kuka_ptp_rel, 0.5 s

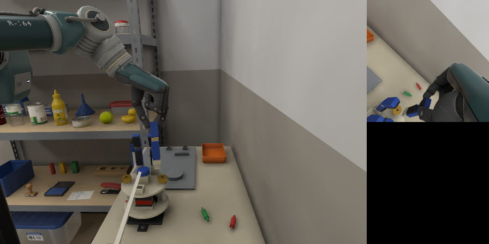R joints 80 87 -77 130 61 -71 57, 458 -309 248, 2 0 -100, 99 -17 2, 6, tips 15 32 124, 15 61 126, 6 45 62, -10 43 56, -22 42 51. Torso joints 814. Base. Camera 389 -793 397, 26 92 -30, 96 -29 -4

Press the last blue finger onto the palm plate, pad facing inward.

PTP_REL {A1 -3.82, A2 5.51, A3 -2.11, A4 6.57, A5 -6.46, A6 -1.19, A7 11.42}
GRIP(0.0)
